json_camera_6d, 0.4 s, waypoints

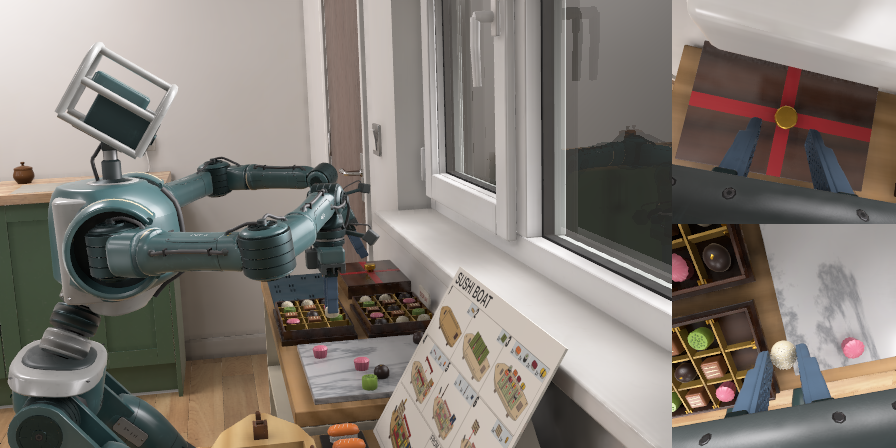R -9 158 1711, 5 98 17, 15 16 -98, 26. L 62 66 2180, 46 86 22, 14 17 -97, 46. Base. Camera 544, -5 -98 -18
{"right": {"position": [-0.009, 0.158, 1.711], "rotation": [0.988, -0.071, 0.140, 0.150, 0.158, -0.976], "gripper": 0.026}, "left": {"position": [0.062, 0.066, 2.180], "rotation": [0.877, -0.479, 0.043, 0.143, 0.173, -0.975], "gripper": 0.046}, "base": [0.000, 0.000, 0.000]}

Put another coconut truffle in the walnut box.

{"right": {"position": [0.004, 0.164, 1.774], "rotation": [0.988, -0.069, 0.140, 0.150, 0.166, -0.975], "gripper": 0.025}, "left": {"position": [0.062, 0.067, 2.180], "rotation": [0.877, -0.478, 0.043, 0.142, 0.173, -0.975], "gripper": 0.046}, "base": [0.000, 0.000, 0.000]}
